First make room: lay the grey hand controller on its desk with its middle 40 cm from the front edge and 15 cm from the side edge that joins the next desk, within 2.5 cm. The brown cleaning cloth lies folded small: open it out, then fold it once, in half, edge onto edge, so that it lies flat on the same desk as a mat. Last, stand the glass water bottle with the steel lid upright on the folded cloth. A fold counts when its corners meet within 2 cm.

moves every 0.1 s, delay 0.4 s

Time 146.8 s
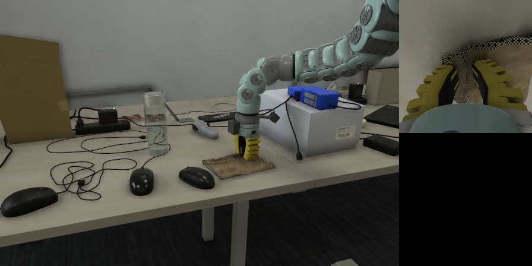C520 R535604497500600500544500410020e572538487

hold
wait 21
R500500500500500500490
R500501499500500500490
R500501499500500500490
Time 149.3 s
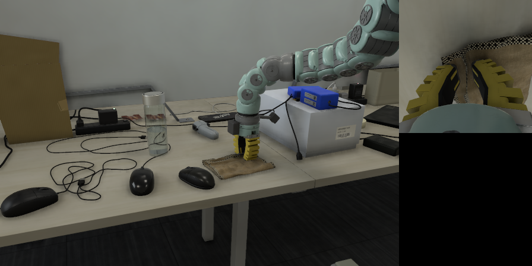C520 R534604497500600500544500410020e572537487

hold
hold
R500500500500500500492
R500500500500500500494
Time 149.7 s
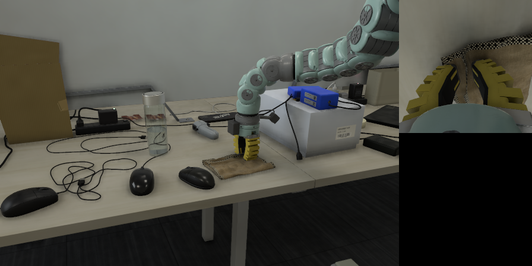C520 R535604497500600500544500410020e572538487

R500500500500500500494
R500500500500500500494
R500500500500500500492
hold
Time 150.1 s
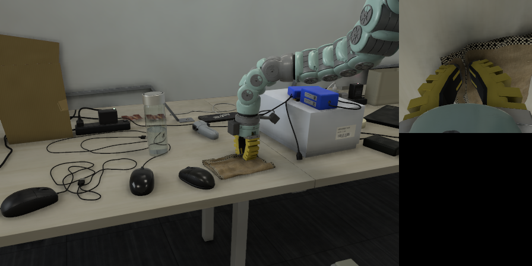C520 R535604497500600500544500410012e572538487

hold
hold
hold
hold
